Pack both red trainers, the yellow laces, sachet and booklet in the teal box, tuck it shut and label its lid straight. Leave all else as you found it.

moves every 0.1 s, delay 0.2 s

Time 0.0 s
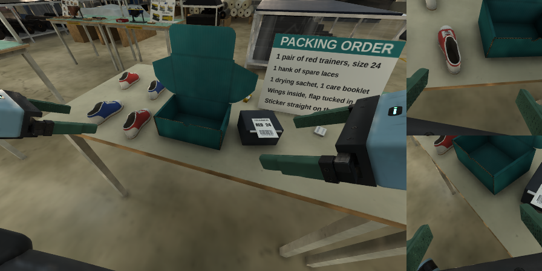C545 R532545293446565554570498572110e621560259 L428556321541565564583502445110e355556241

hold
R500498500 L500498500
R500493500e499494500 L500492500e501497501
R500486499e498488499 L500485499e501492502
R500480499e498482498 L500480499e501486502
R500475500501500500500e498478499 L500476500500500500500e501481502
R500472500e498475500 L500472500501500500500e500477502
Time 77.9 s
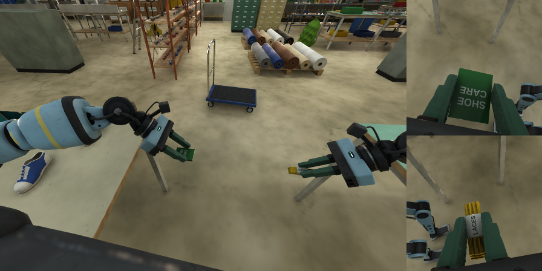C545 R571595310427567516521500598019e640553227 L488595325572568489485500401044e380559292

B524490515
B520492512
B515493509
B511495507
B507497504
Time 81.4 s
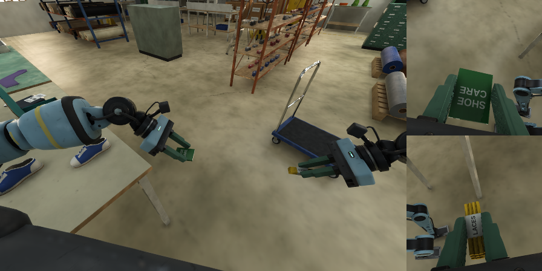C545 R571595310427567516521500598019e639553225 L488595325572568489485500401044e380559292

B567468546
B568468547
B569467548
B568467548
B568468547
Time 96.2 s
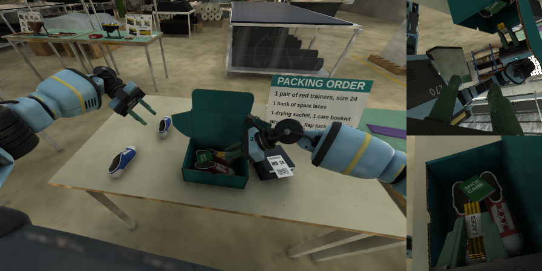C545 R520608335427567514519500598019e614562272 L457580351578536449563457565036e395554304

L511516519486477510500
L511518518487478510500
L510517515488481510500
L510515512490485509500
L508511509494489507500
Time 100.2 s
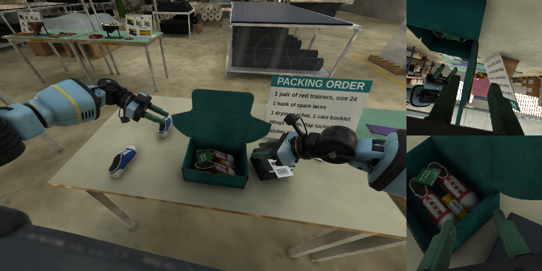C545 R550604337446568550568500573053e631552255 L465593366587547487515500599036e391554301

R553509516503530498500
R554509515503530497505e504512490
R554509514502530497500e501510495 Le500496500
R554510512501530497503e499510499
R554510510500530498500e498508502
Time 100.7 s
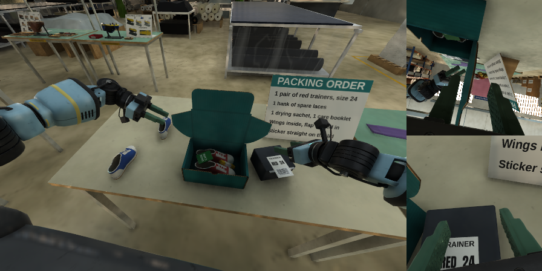C545 R579608345483565574597496526063e636557245 L465593366587547487515501599036e390554301

R554511506498530499500e497508504
R554508503498530500500e497505504
R551509499498528502500e497504503
R544508497499524503500e498504502
R536506496500520503500e499503501
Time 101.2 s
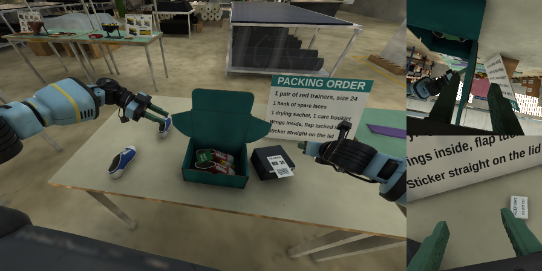C545 R608613349525566571595495471066e635561245 L465593366587547487515500599036e390553301

R526505496500515503500e500502500
R517502497501510502500
R509502498500505501500
hold
R500500500500500500500
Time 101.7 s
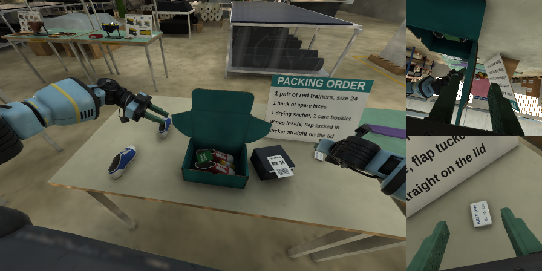C545 R623615347541568561583500444066e635562245 L465593366587547487515501599036e390553301

hold
R500501500
R503508504
R506516508500499500500
R508524511 L500500500
R509528512500498500500
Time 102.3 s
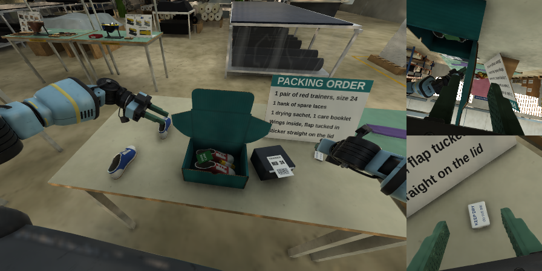C545 R624617348541568561583500444066e634563246 L465593366587547487515500599036e390553301

R508525511
R507520509
R506515508
R505513507
R505512506
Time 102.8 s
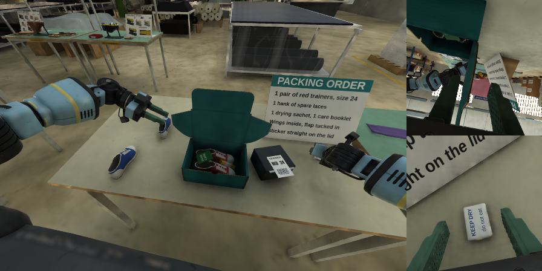C545 R628629354539568561584500446066e630568250 L465593366587547487515501599036e390553301

R504511505e495502506
R502506503
R501504501500499500460
R501504501500500500460
R501504500499500499460
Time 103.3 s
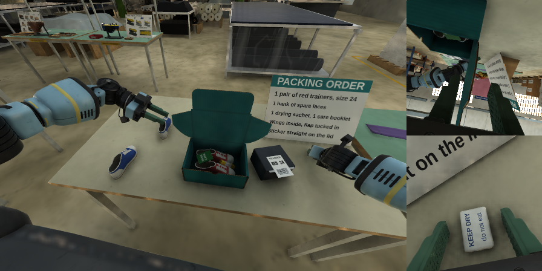C545 R631635357539568562584500446066e628571253 L465593366587547487515500599036e391553302

R502504500499500499460
R504504499499501500466
R504504499499501500500
hold
hold
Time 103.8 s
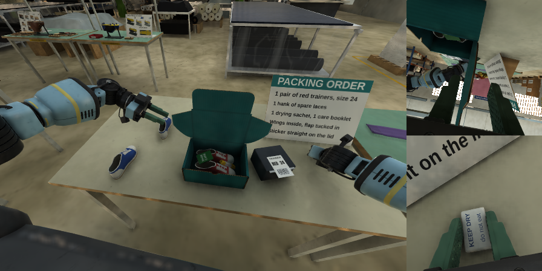C545 R630635357539568563585501447030e628571253 L465593366587547487515501599036e391553302

R502492499
R500480499499500500500
R489466502500494501500
R475463501499488503500
R463464498499482504500e511480491
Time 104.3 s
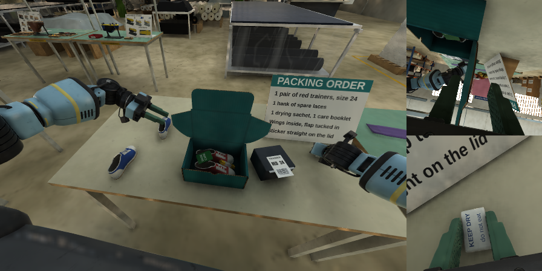C545 R629629357538568562585500448030e629569252 L465593366587547487515501599036e390553301

R454470495498478504500e510481490
R449477492497476502500e507485493
R446482489497476501500e504488496
R445487486497477500500
R445489485497477500500
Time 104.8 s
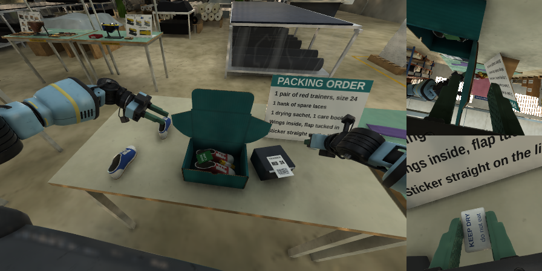C545 R607612354510572569598503483030e634559248 L465593366587547487515501599036e390553301

R444493485498477499500
R444494485499478498500e497495508
R444495485499478498500
R444496485500479499500
R444496486501479499500
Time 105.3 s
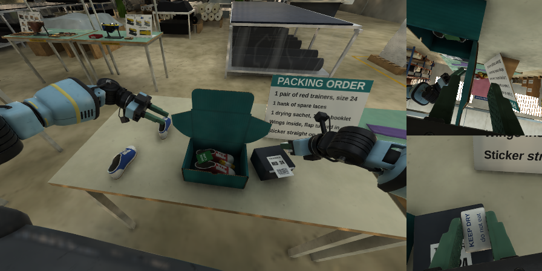C545 R576607345483574565597500525030e634556249 L465593366587547487515501599036e390553301

R443497487501479499500e488498519
R443497490502479500500e486498521
R444497491502480501500e483502522
R443497493502480502500e481502524
R443496496502480502500e477500526
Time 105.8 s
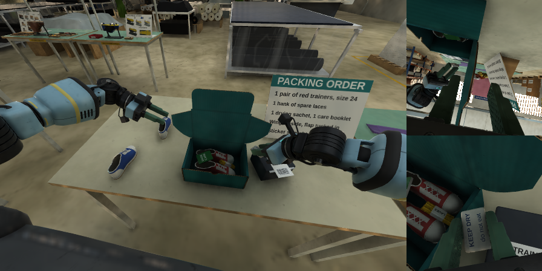C545 R545606338460574555579497561030e628556258 L465593366587547487515501599036e390553301

R443497498502480503500e473501527
R443497501502480503500e471501527
R447499503501481503500e468503527
R452498505500483503500
R464498505499487502500
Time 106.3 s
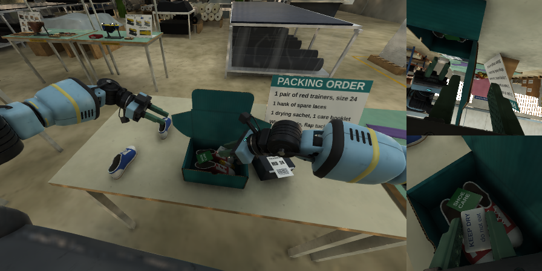C545 R514604336439570538551498586030e614556273 L465593366587547487515501599036e390553301

R475500504499490501500
R488500502500495501500
R496501500
hold
hold
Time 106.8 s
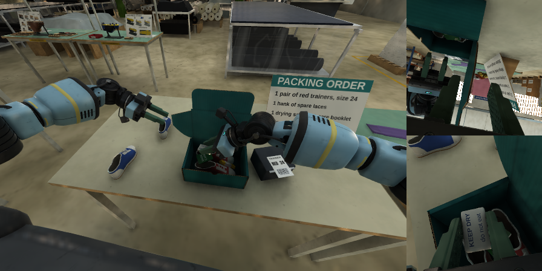C545 R499603338431568525534500594030e601559281 L465593366587547487515501599036e390553301

R501508503
R501517506
R500522507
R500522507
R501519505
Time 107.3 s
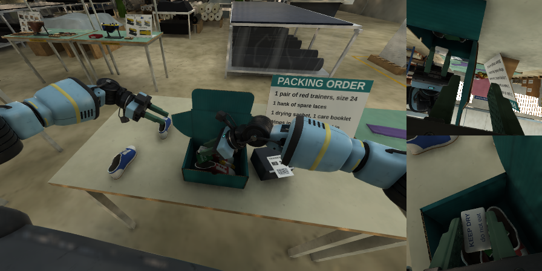C545 R500608340431568525534500594030e601561281 L465593366587547487515501599036e390553301

R501515502
R500513501
R500511500
R500507500
hold
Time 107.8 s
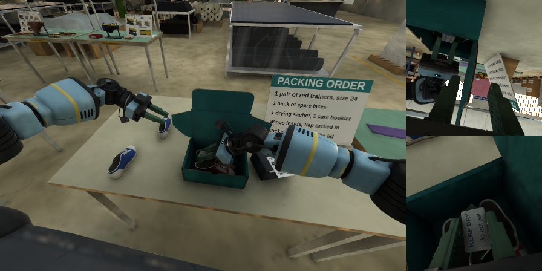C545 R499617342431568525534500594030e598567281 L465593366587547487515500599036e390553301

hold
hold
R500503500
R500501500499500499516
R500500500
hold
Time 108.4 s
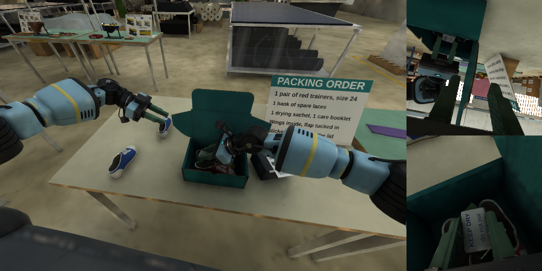C545 R500617342431568526534499594030e598567281 L465593366587547487515501599036e390553302

hold
hold
hold
R501489497
R503476494e508484500
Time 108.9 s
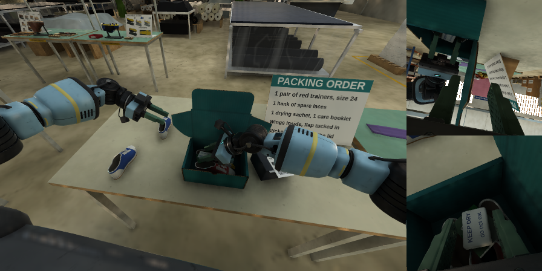C545 R500617342432568525534500594046e598567281 L465593366587547487515500599036e390553301

R506466491498500500500e512476499
R510462488495500498500
R518462485488499494500
R526464482481499491500
R532463480477499491500
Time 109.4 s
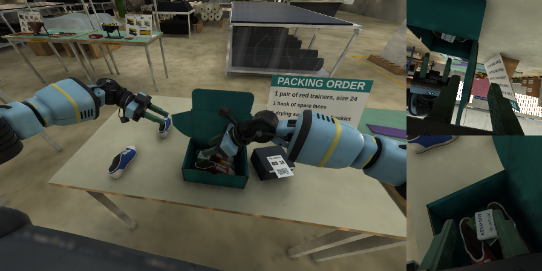C545 R503602337433571522535504594046e603558281 L465593366587547487515501599036e390553301

R535461479474499492500
R536459479473500495500
R536458480473501497497
R536458482472504500500
R536459485472506502500
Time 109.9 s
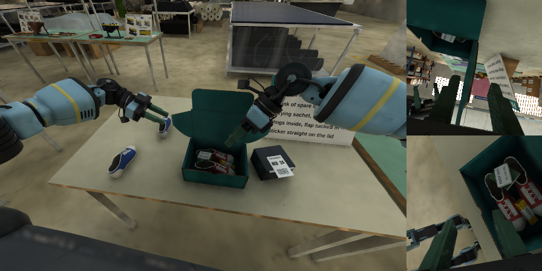C545 R521581326444582486537539584045e607544279 L465593366587547487515501599036e390553301

R536462487473509504500
R536465490473513505500e514493489
R534471494474515504500
R530477497476516503497
R527485500476518502500
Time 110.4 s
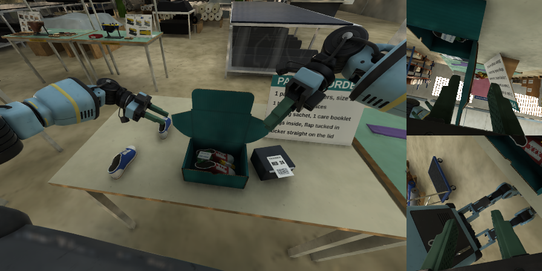C545 R541560319435564459545576547043e612538275 L465593366587547487515500599036e390553301

R525492503476518501500
R522499506477518499500
R520504508476518498500
R517508509476517499500
R515512511476517499497
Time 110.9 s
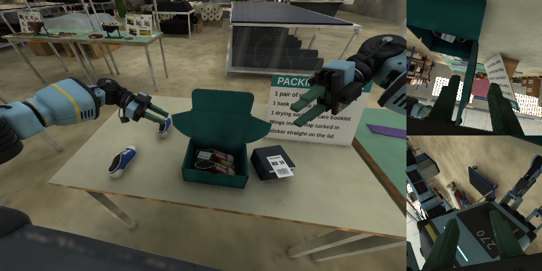C545 R555554321420545460551585493040e619540269 L465593366587547487515501599036e390553301

R513516513476517498500
R511519515477517498500
R509522517477518498500
R508524518477518498500e501507499
R506525519478519497500
